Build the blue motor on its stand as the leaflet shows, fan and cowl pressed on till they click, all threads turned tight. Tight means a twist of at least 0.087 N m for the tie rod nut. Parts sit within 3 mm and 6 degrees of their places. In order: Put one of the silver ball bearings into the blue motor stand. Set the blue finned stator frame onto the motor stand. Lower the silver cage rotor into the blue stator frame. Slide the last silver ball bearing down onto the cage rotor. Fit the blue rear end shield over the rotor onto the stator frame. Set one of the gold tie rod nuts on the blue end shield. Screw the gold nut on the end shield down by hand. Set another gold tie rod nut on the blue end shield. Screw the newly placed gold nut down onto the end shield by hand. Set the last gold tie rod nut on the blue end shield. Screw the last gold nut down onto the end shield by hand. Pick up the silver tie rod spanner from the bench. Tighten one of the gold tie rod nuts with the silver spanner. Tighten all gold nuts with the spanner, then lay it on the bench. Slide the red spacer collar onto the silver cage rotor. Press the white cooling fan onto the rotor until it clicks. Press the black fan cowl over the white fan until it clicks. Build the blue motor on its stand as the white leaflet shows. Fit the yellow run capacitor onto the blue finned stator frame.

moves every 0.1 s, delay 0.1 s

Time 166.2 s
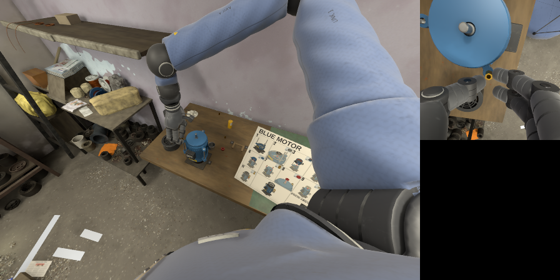C549 R465637366499600501466501406010t500482677i515514677m485515678e564510383 E480549

R497500505
hold
R495499498i500498499
R493499498
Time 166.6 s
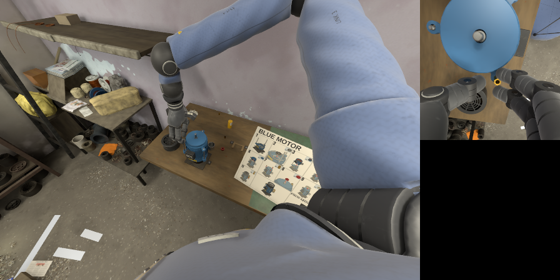C549 R465637368500600500466500406012t500482677i515518679m485515678e563510383 E480549

R492499499i500497499
R492499500
R493498501i500495499
R494498502i500494498
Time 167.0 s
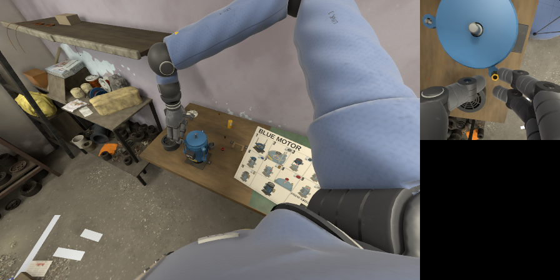C549 R462637368500600500466500406013t500482677i515520679m485515678e560511384 E480549

R495498504i500493498
R496499505i500492497
R498499505i500491497
R499499505i500490497
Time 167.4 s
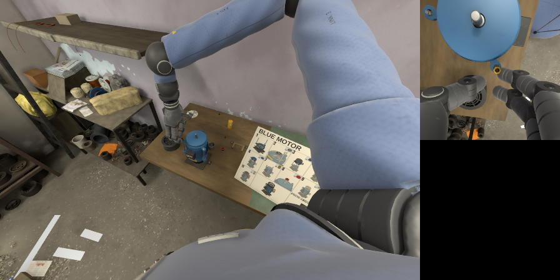C549 R460637370500600500465500406013t500482677i515521679m485515678e560511384 E480549

R496498505i500489497
R493498502i500488496e492498499
R495499489i500489496
R500499477i500499500
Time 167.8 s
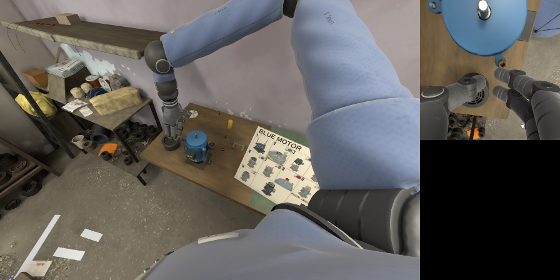C549 R458637371500600500465500406009t500482677i515511676m485515678e557510383 E480549

R513498482i500505502
R523498494i500506502
R517499504i500505501
R504500508
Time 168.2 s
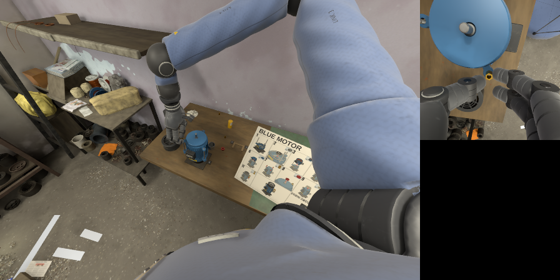C549 R465637366499600501466501406010t500482677i515514678m485515678e564510383 E480549

R497500505
R496499501i500499500
R495498498i500498500
R494499498i500497500
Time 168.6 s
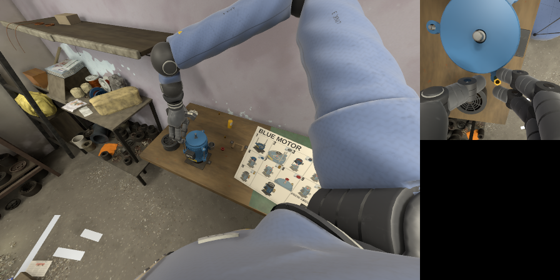C549 R464637368500600500466500406012t500482677i515519679m485515678e563511383 E480549

R493499499i500496499e493497499
R492499500i500495499e494499500
R492498501
R494499502i500493498
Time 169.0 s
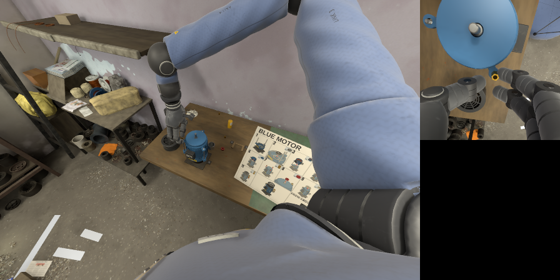C549 R462637368500600500466500406013t500482677i515520679m485515678e560510383 E480549

R496498504i500492497
R497498505
R498499505i500491497
R499499505i500489496
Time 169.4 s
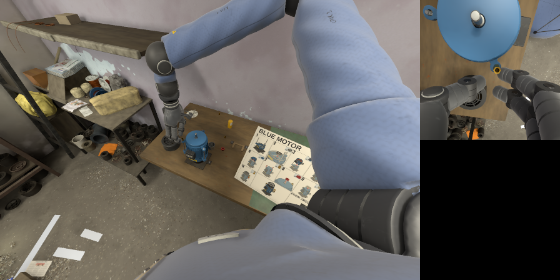C549 R460637370500600500465500406013t500482677i515521679m485515678e560510384 E480549

R496499505
R493499502i500487496
R495499489i500489496
R500498478i500501500
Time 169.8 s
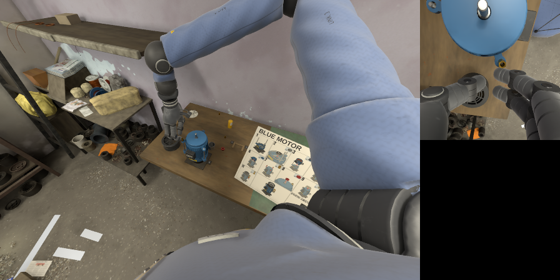C549 R458637371500600500465500406008t500482677i515510676m485515678e558511384 E480549

R513498482i500506502e511499499
R523498493i500507502e523499498
R518499498i500504502
Ri500502501
